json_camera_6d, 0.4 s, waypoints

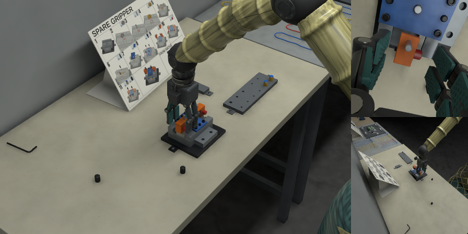R 21 11 1685, -1 78 63, 79 39 -47, 58. Base. Camera 1164, 0 -78 -63
{"arm": {"position": [0.021, 0.011, 1.685], "rotation": [0.608, -0.495, 0.621, 0.794, 0.386, -0.471], "gripper": 0.058}, "base": [0.000, 0.000, 0.000]}

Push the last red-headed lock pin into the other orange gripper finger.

{"arm": {"position": [0.020, 0.024, 1.695], "rotation": [0.609, -0.498, 0.618, 0.794, 0.382, -0.474], "gripper": 0.058}, "base": [0.000, 0.000, 0.000]}
